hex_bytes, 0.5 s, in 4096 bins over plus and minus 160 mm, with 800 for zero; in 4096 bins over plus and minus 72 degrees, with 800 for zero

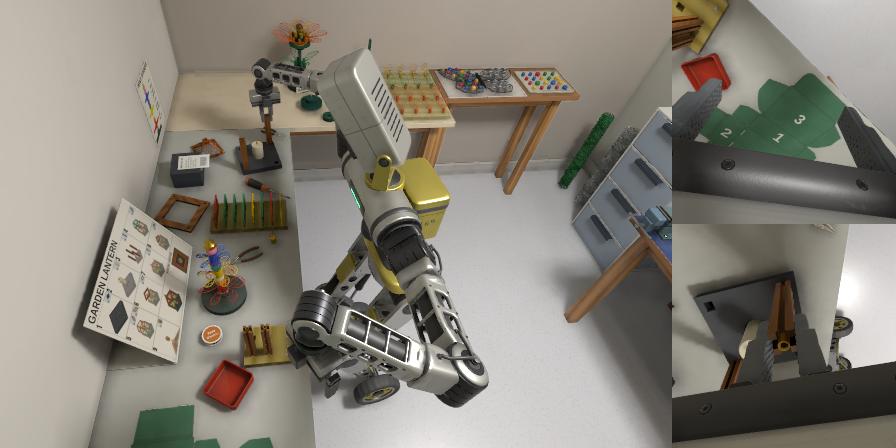R -227 974 1391, 1 100 0, 95 -1 33, 20. L -5 784 309, -1 100 0, 59 0 -81, 110. Base. Camera 1925, 4 76 65, 100 -5 0

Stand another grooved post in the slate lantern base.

7FF8007F3800800800B0280080180B800800800000800800800
